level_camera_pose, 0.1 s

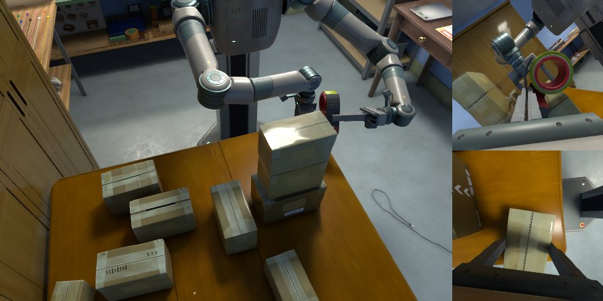R 253 977 910, 0 100 0, -1 0 100, 104. L 373 887 888, -100 -1 -2, -2 54 84, 3. Base. Camera 1085, -3 77 64, 100 4 0
R563744478500600500499500600104 L593722472400499498498554584003 B500500500

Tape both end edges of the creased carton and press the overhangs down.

R563744477500600500499500600101 L593723481400500499499552585000
